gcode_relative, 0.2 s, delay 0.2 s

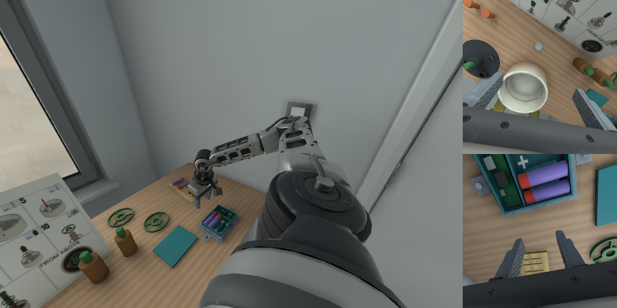R 371 -461 863, 16 -5 -99, 19 98 -2, 50. L 494 15 1061, 0 0 -100, 15 -99 0, 110. Base. Camera 77 -83 1332, 36 -80 -48, -91 -40 0

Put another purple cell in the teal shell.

T1 G91 G1 X45.1 Y-23.0 Z0.6 A-1.1 B-5.9 C-1.4 S79.2
